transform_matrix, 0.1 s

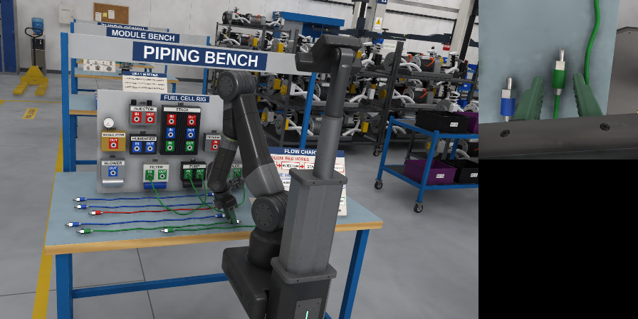R 388 21 23, 7 -39 -92, -98 -18 0, 34. Base. Camera -1044 588 753, 89 -35 -30, -34 -94 11
matrix: 0.163 -0.984 0.069 0.388 -0.905 -0.177 -0.387 0.021 0.393 0.001 -0.919 0.023; gripper: 0.034
base: 0.000 0.000 0.000

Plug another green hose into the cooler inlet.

matrix: 0.164 -0.984 0.073 0.389 -0.905 -0.179 -0.386 0.019 0.393 -0.002 -0.920 0.016
